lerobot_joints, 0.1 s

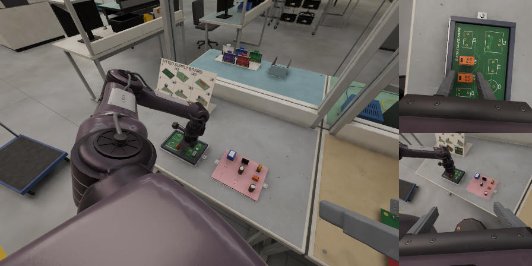R joints 138 62 -85 142 -50 34 -30, 303 -18 532, 21 64 -74, 83 -52 -22, 110. L joints 64 73 -100 90 -69 -25 41, 340 518 49, -14 36 -92, 93 38 0, 41. Torso joints 883. Base. Camera 103 64 741, 40 52 -75, 79 -61 0
{"right_j1.pos": 138.1, "right_j2.pos": 62.0, "right_j3.pos": -84.6, "right_j4.pos": 142.4, "right_j5.pos": -50.4, "right_j6.pos": 33.8, "right_j7.pos": -30.1, "right_grip.pos": 100, "left_j1.pos": 63.7, "left_j2.pos": 73.3, "left_j3.pos": -100.3, "left_j4.pos": 89.7, "left_j5.pos": -68.5, "left_j6.pos": -25.0, "left_j7.pos": 41.0, "left_grip.pos": 37, "t1.pos": 882.8, "forward.pos": 0.0, "left.pos": 0.0, "turn_left.pos": 0.0}

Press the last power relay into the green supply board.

{"right_j1.pos": 138.0, "right_j2.pos": 62.0, "right_j3.pos": -84.7, "right_j4.pos": 142.4, "right_j5.pos": -50.3, "right_j6.pos": 33.7, "right_j7.pos": -30.1, "right_grip.pos": 100, "left_j1.pos": 65.8, "left_j2.pos": 75.2, "left_j3.pos": -98.7, "left_j4.pos": 93.2, "left_j5.pos": -72.8, "left_j6.pos": -25.5, "left_j7.pos": 41.4, "left_grip.pos": 37, "t1.pos": 882.8, "forward.pos": -0.1, "left.pos": 0.1, "turn_left.pos": 0.0}
